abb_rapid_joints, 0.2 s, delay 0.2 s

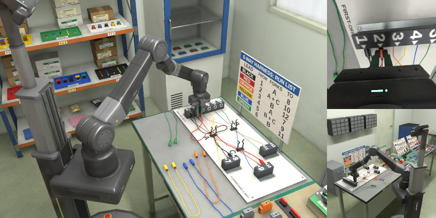R joints -62 64 60 0 56 117, 421 532 49, 0 0 -100, 82 57 0, 13. Torso joints 503. Base. Camera 559 -887 1054, -19 80 -56, 98 21 -4
MoveAbsJ [-61.7,64.2,59.7,-0.2,56.0,116.9], vmax, fine, tool0;
g_MoveTo 12.9;
Set_torso [503.0];
Set_base [0.0,0.0,0.0];

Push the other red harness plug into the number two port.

MoveAbsJ [-62.7,64.9,57.9,0.3,57.3,117.8], vmax, fine, tool0;
g_MoveTo 0.0;
Set_base [0.2,-0.2,-0.1];
